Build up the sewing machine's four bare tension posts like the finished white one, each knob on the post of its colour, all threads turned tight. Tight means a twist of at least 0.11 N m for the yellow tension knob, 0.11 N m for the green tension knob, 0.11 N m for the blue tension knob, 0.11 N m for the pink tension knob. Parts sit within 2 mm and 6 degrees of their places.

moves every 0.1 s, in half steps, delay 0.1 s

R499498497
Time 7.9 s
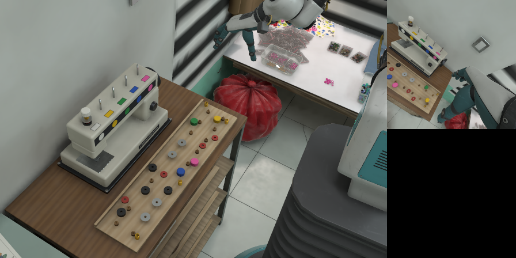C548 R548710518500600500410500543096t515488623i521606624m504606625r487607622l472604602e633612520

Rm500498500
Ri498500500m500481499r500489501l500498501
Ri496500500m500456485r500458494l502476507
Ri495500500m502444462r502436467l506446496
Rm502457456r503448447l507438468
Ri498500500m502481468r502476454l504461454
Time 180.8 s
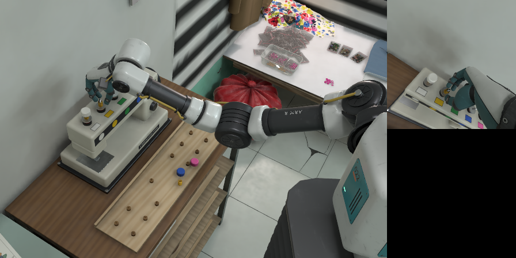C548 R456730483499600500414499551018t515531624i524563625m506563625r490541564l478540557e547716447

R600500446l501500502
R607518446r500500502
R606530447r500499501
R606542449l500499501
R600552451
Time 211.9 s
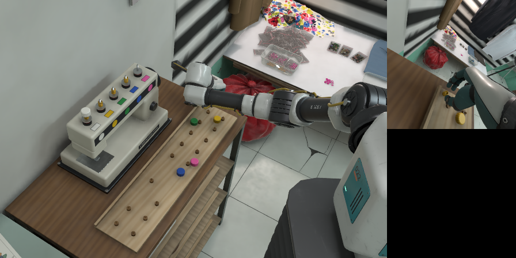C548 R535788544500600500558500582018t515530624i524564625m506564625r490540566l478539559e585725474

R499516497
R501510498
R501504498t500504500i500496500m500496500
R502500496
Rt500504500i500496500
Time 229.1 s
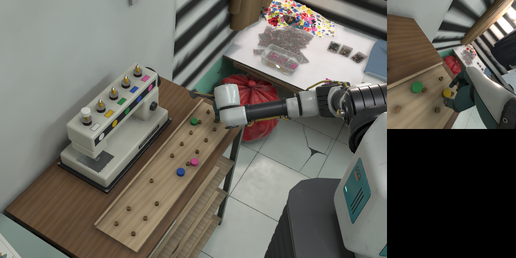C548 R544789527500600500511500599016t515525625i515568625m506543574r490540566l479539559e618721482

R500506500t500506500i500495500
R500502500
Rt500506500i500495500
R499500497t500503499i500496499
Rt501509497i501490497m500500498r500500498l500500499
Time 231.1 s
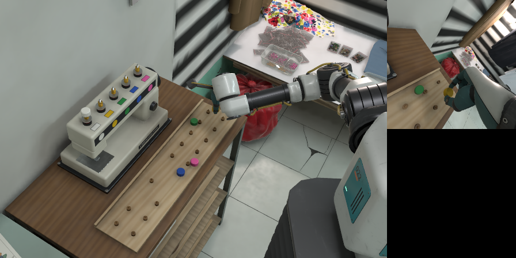C548 R540774523500600500511500599010t515529624i516564625m506544563r490542557l478541552e618709490

R452424462500498500500
R449430460500496500500
R445434458500484500500
R443438454500466500500
R440440455500450500500
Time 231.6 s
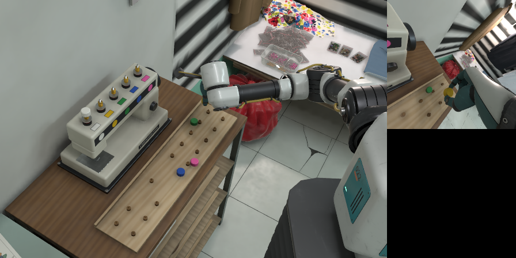C548 R528755514500600500505500600011t515529624i516564625m506545562r490542556l478542551e607714488

R438444454500442500500
R436448453500442500500
R433450451500442500500
R430454452500442500500
R429456454500442500500
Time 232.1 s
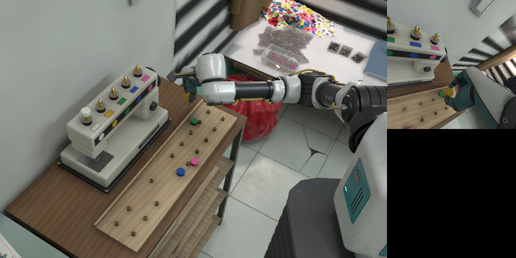C548 R515744504500600500464500593011t515529624i516564625m506545562r490542556l478542551e602717486

R428458456500442500500
R427460455500442500500
R426464457499442502500
R421466457499442502500
R421468461502442501500
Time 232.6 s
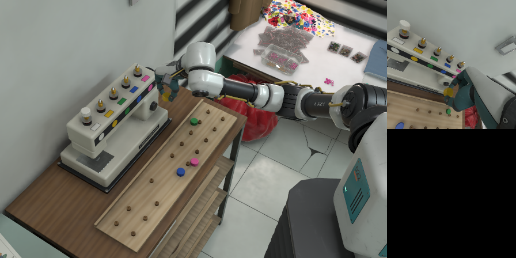C548 R497735493501600500425501566011t515529624i516564625m506545562r490542556l478542551e588723478

R419470460502442501500
R417474464500442500500
R416476470499444502500
R414480475499442502500
R414486482502442501500
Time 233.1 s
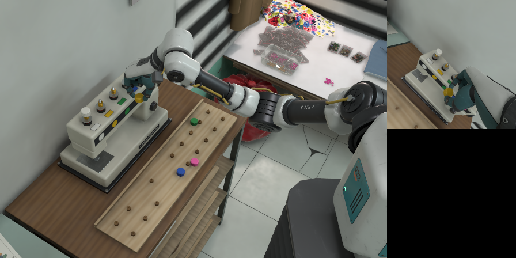C548 R478729485501600500403501525011t515529624i516564625m506545562r490542556l478542551e568722467

R415490490502448501500
R418496498501458503500
R429500506499472502500
R444504512502486501500
R462504512502496501500
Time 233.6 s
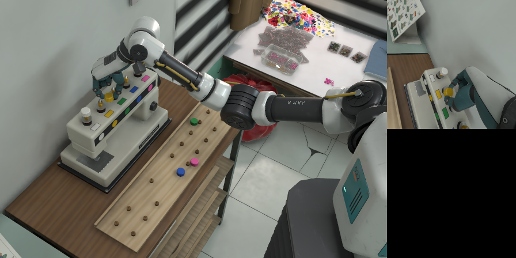C548 R457728483501600499401501486011t515529624i516564625m506545562r490542556l478542551e548708459

R477504509
R493502505
R499502502
R502500501
hold
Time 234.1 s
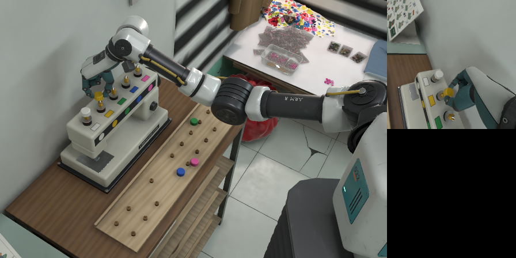C548 R451730485501600500401500484011t515529624i516564625m506545562r490542556l478542551e543702456

R504498497
hold
R504496497
hold
hold
hold
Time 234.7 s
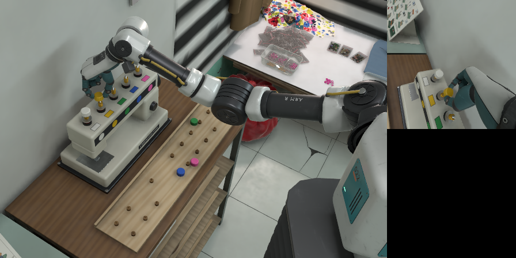C548 R451730485500600500401500484011t515529624i516564625m506545562r490542556l478542551e543702456

R506494497
hold
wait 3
R502500496
R504502497
R504502497
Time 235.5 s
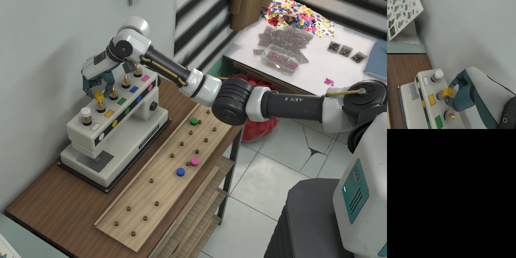C548 R451730485500600500401500484011t515529624i516564625m506545562r490542556l478542551e543703456

R503500499
hold
R502500496
hold
R504500497
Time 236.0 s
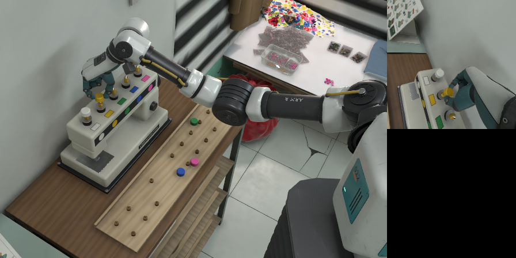C548 R451731485500600500401500484011t515529624i516564625m506545562r490542556l478542551e543703456

R504500497
R504502497
R504502497
hold
R502496496
R501496498
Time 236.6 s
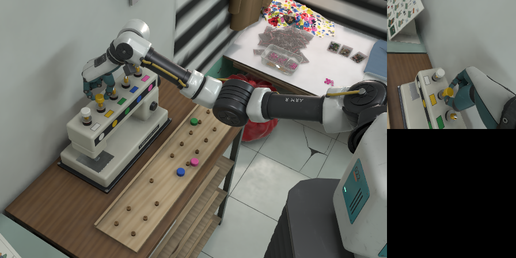C548 R452732485500600500401500484010t516529624i516564625m506545562r490542556l478542551e544704456

hold
hold
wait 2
R504496497i502485495r500501500
R507498499t501508498i501493498
R510498498t500499500i500501500r500499500
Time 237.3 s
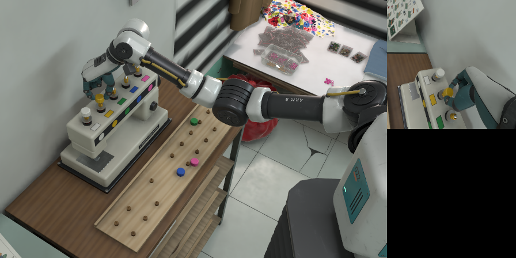C548 R451732485500600500401500484011t516529624i516564625m506545562r490542556l478542551e543703456

R516498499t500497500i500502500r500499500
R520500501t500495500i500503500
R522500514
R522498523t500497500
R528496524i501495499
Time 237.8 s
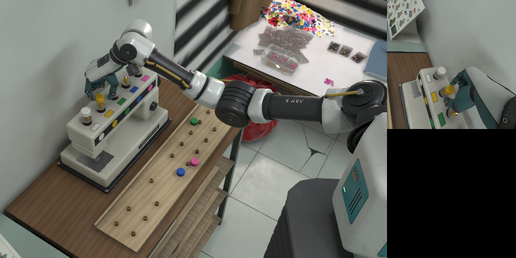C548 R454732486500600500401500484019t516525624i515573626m506545562r490542556l478542551e546706458

R536496512i501491499
R539498494i501489498
R534496473i502486498
R516496456i503487498
R495496453499498502500
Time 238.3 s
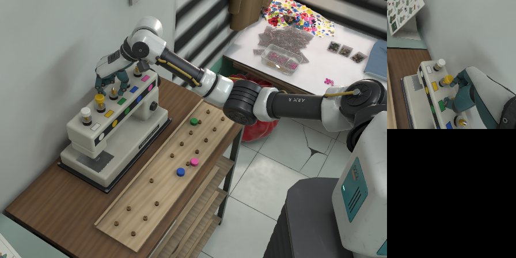C548 R461732490500600500401500485017t515524624i515567624m506545562r490542556l478542551e553710463

R476498467i501500500
R469500486i500503501m500500501l500500501
R469498507i499506501m500500502r500500501
R476498524i499510502l500499501
R492496537i498510502r500500501
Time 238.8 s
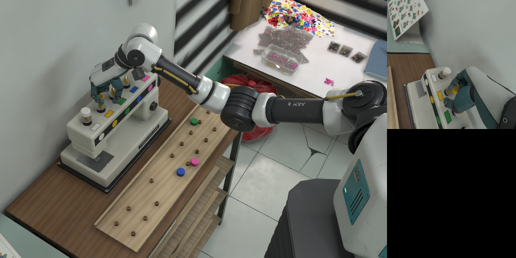C548 R456733482500600499401500484014t515524624i517561624m506545563r490542556l478542551e549710458

R508496545i498509502
R525496534i498501500
R537494515i499496500
R540494492i500493499
R534496475i501490499
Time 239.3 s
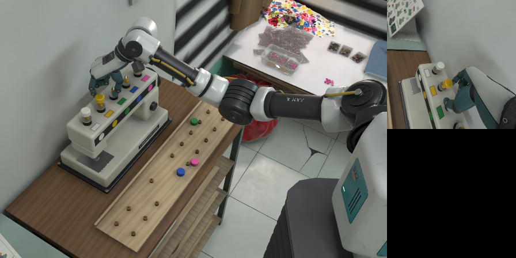C548 R457733490499600500401499484023t515524624i514579626m506545564r490542557l478541552e550708462

R517496459i502487499
R498498447i502490499
R478498459i501498500
R467502481i501503500
R468500506i500505501
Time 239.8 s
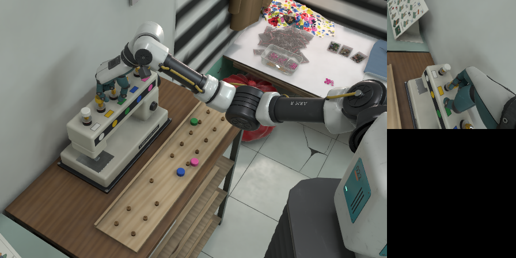C548 R460732483499600500401499485015t515524624i516562624m506545564r490542557l478541552e552712460

R475500523i499508502
R490496536i499509502
R508496545i498509501
R527496534
R539496516i499496499
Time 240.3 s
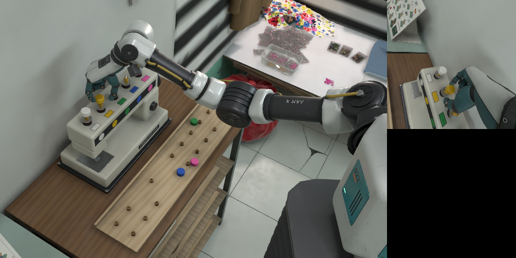C548 R454733487500600499401499484021t515524624i516575626m506545564r490542557l478541552e547706459

R540494492i500493499
R534494475i501490499
R518496457i502488499
R499498450i502490499r500500501l501500501
R477498461
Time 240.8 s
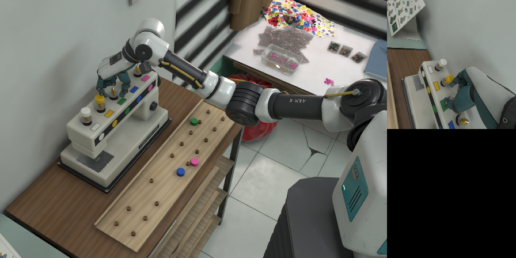C548 R461733488499600500401499485017t515524624i515567624m506545564r490542557l478541552e554712463

R467500481i501502501
R468500506i500505502
R475500526i499507502
R492498537i499508502
R509496543i498505501
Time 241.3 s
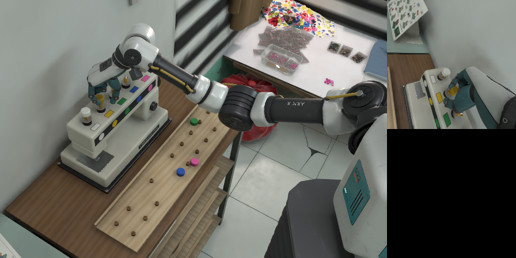C548 R455733483500600499401500483017t516524624i517566625m506545564r490542558l478541553e547708458

R529496531
R539496516i499496499
R537496490i500493498
R526496471i502490498
R514496447i502489498
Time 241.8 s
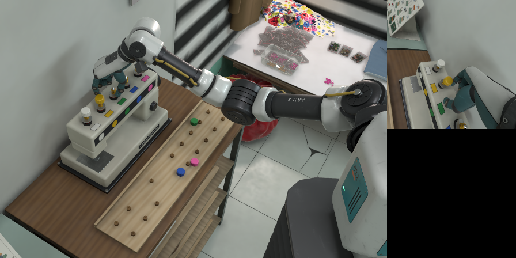C548 R459733490499600500401499485022t515524624i513576626m506545564r490542558l478541553e551709463

R502496431i502493499m500499501
R487498443
R476500476i500504501m500500502r500499501l500499501
R476498517i500504501m500500505r500500503
R480496543i499504501m500500506r500500504l500500502
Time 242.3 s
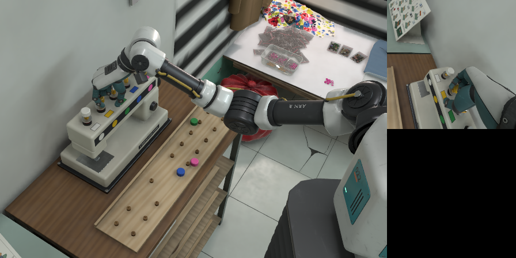C548 R458733480499600500401500484016t515524624i516566624m507544565r490542559l478541553e551713458

R492494559m500500506r500500504l501498503
R505494564i499501500m500500504r500500502l501498503
R520496549i499495499r500500502l501499503
R529496518i500494499r500500502
R529494479i500498500
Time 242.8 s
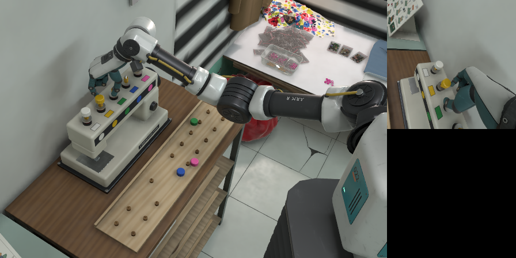C548 R456734492500600500401500484019t516524624i515571625m507544573r490541563l479538557e548705461

R525496452m500500501l500500502
R515496438i500501500r500499501
R501498428
R484500444r500499501
R474500475i500509502
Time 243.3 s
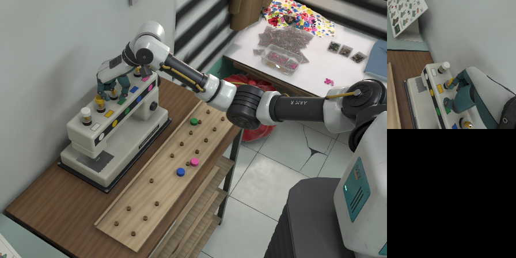C548 R461733484499600500401499485015t515524624i516564624m507544574r490541565l479539559e553713461

R474498516i500502500
R478496538
R478496534i500498500
R478496516i499500500
R484496501t500505499i500494499r500500499
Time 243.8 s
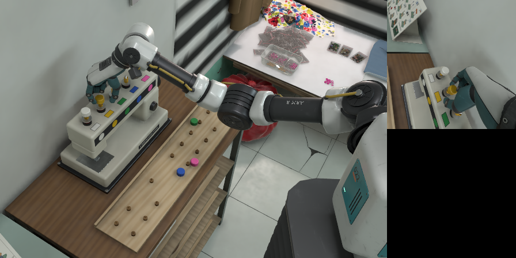C548 R454734485500600499401500484020t516524624i516574625m507544574r490540566l479539559e547707458

R489496494t500511498i501489498m500500497r500500497l501501498
Rt501517496i502484496l501500497
Rt499496501i499501501m500500501r500500501l500500501
Rt500500501i499501500m500500502r500500502l500500501
Rt500506499i500496499m500500499r500501500l500501500
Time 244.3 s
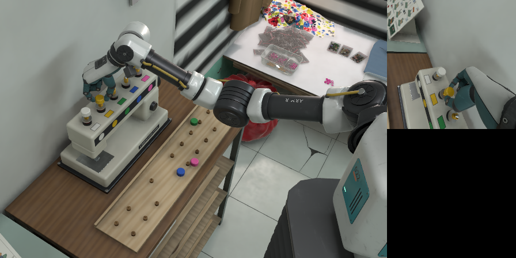C548 R452734485500600500401500484011t515529623i516565624m507544572r490540564l479539558e544704457

Rt501515496i502486496m500500497r500500497l501500497
R502496496t501516495i502486496r500500497l501500497
Rt502516496i502487497m500500497r500500497l501500498
Rm500500497r500500497l500500498
Rm500500497l500500498
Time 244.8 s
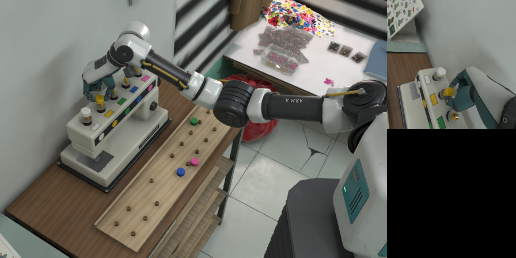C548 R451734485500600500401500484010t515529624i516564624m507544569r490540562l479539556e544704456

Rm500500497r500500497l500500498
R502496496500502500500t503519494i502484495m500500497l500501498
R502496496500508500500t504529488i504475489m500500497r500501498l500501498
R502496496500518500500t504530488i504474489r500501498
R502496496500530500500t505532487i505472488m500501498l500501498
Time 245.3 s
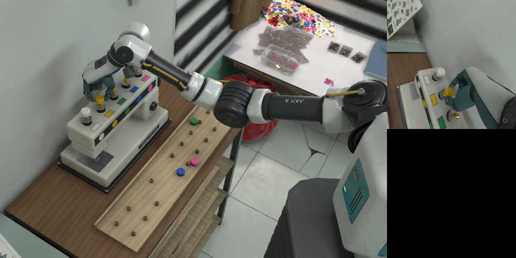C548 R451734485500600500401500487009t514529624i516563624m507544565r490541558l479540553e544705456

R502496496500540500500r500501498
R502496496500546500500l500501499
R503496499500548500500t509532487i505473488r499501499
R502496501500548500500
R502496501501544498500
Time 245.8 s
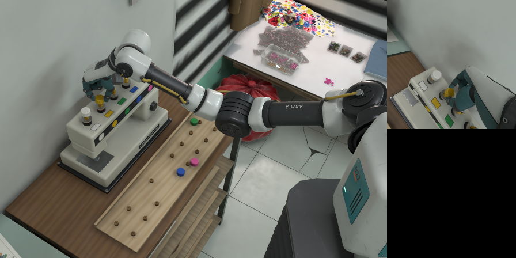C548 R451734485499600499402500520009t510529624i516563624m507545563r490542556l478542551e545710452

R503496499501536498500
R502496496500494500500t512532487r500501500
hold
hold
hold
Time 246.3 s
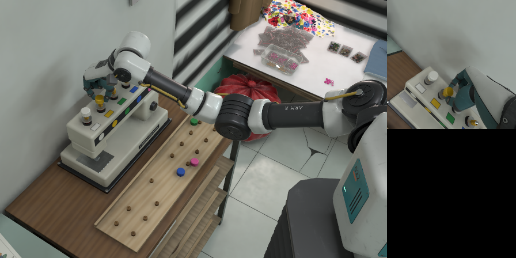C548 R452734486500600499404500529009t512530624i517562625m507545563r490543556l478542551e545711451

Rt511532487
Rt508525491i502479492
Rt503509498i500493498
Rt500499500i500501500
Rt501497500i501503500
Rt501496500i501505500
Rt503493500i500508500m500499505r500499502l500499504
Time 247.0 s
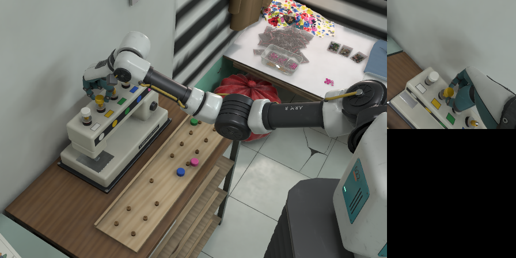C548 R451734485500600499404500529013t511527624i516565625m507545563r490543556l478542551e545711451

Rt504493500m500500506r500498506l500499503
Rt503496500i499503500m499500506r500499504l501498506
R504496500500498500500t502500500m499500506r500499503l500499503
R504494497502488501500t500502500m500499505r500500502l500500503
R503494495503476499500l500500502
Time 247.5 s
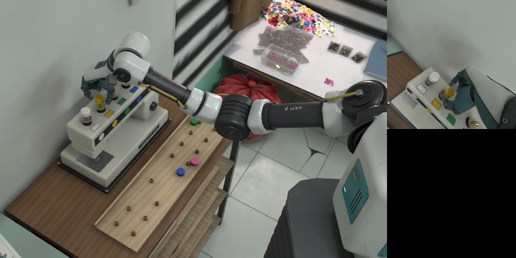C548 R451734485500600499404500528023t515520624i516572625m506544570r490541561l478540556e545711451

R501494494503468499500i499500500m500500502r500500502
R502494496500466500500r500500502
R502494496500466500500r500500502l501500501
R502496496500464500500i500501500r500500503l501500501
R502496496500464500500t501506499i501495499r500500501
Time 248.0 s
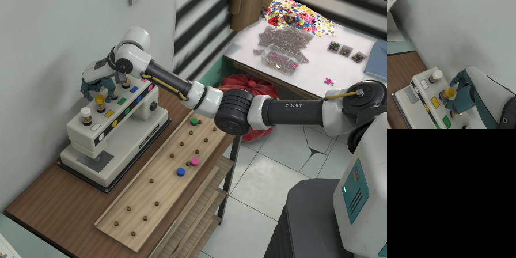C548 R451733485500600500400500505021t515522624i515572625m506543574r490541564l478539558e545708454

R504496497499468502500t500501500i500498500r500500501
R504494497499480502500t501508499i501493499m500500499r500500499
R504496497t501516496i501486497m500500497r500500497l500500497
R503496499500498500500t501520494i502482495
R501494498t499495501i499506502m500500502r500500502l500500501
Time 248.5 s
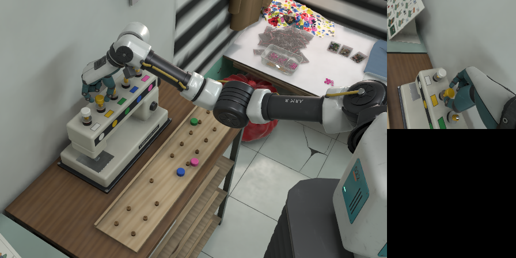C548 R451734485500600500401500484012t516528623i516565624m506543573r490541565l479540559e544705456

Ri499509502m500500502r500500502l500500502
Rt499492501i498509502m500500502
R502496496t499496501i499504501m500500501r500500501l500500501
R504496497t500501500i500498500
R504496500
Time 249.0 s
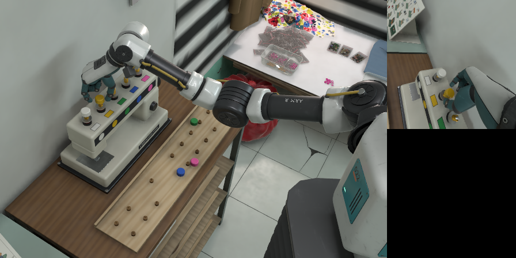C548 R451733485500600500401500484021t515522624i515572626m506543574r490541565l478539559e544704456

hold
Rt500506500i500494500
Rt500505500
Rt500505500i500494500
Rt500499500i500494500
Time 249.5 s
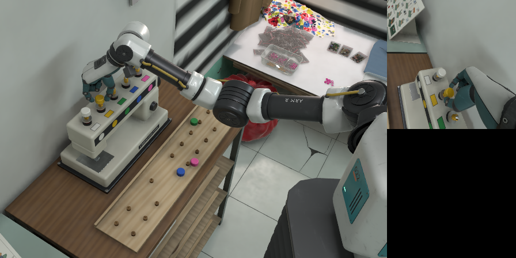C548 R451734485500600500401500484013t515526625i515566626m506543574r490540566l478539560e544704456

Ri500494500
Rt501508498i501493498
Rt502521494i503482493m500500497r500500498l501500498
Rt503532488i505473487r500500497
R504496497t504534487i506471486m500500497l501500497
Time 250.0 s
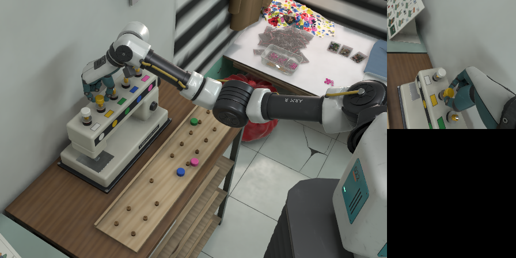C548 R451734485500600500401500484010t515528624i515561625m506543573r490540565l479539559e544704456

Ri506470486m500500497r500500497
Rm500500497r500500497l501500498
Rm500500497l501500498
Rm500500497r500500497l500500498
hold
R504494497500504500500m500500497r500501497l500500498
R504494497500512500500
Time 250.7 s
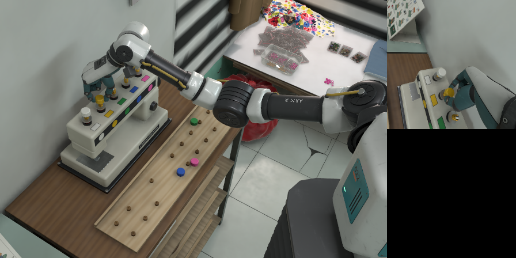C548 R451734485500600500401500484009t515529624i515561625m507544567r490540559l479539554e544704456

R503494499500524500500m500500497r500501498l500501498
R503496499500536500500
R503496499500544500500
R503496499500546500500m500501499r499501499l500501499
R503496499501546498500
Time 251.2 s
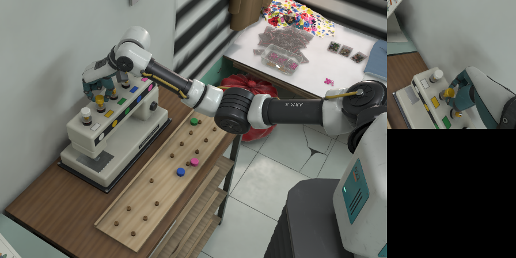C548 R451734485500600499400500508009t511529624i515561625m507544564r490541557l478540552e545708454

R504494502503546499500t511532487m500501499l500501499
R504494502503542499500i506471486r500501499
R504494502502530501500
R504494500500522500500
R506494501500518500500t513533486
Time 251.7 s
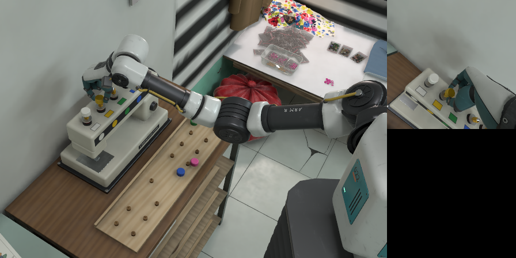C548 R451734485500600500408500538009t509529624i516561625m507545563r490543556l478542551e545711449

R506496501501518498500
R504496497500494500500
hold
Rt514533486
hold
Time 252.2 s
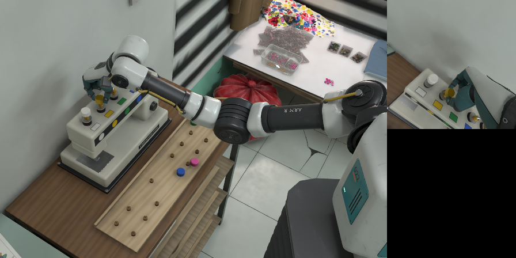C548 R451734485499600499408499540009t511529624i516561625m507545563r490543556l478542551e545711448

hold
Rt507517495i502485495
Rt499500500i500499500
Rt500498500i500502500
Rt501496500i500504500
Rt503495500i500506500m500500502r500499502l500499501
Rt504496500i499506500m500499507r500497503l500500503
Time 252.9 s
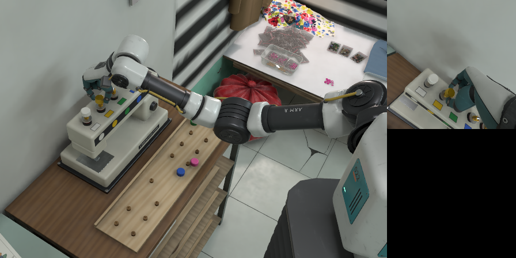C548 R451734485499600500408500540013t510526624i516564626m507545563r490543556l478542551e544711448

Rt503499500m500498508r500498506l500499503
Ri499501500m500499507r500499504l501498505
R502488496t501501500m500500505l501499503
R505474496503500499500i500499500m500500502r500500502l500500503
R518460491m499500502r500500502l500500502
